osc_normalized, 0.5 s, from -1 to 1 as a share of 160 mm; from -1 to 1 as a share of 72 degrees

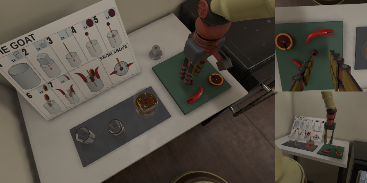R 622 64 86, -2 0 -100, -29 96 1, 36. Camera 366 274 610, 41 -3 -91, -21 -97 -7

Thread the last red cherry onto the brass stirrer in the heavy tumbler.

[0.022, -0.084, -0.106, 0.004, -0.002, 0.000, 0.45]
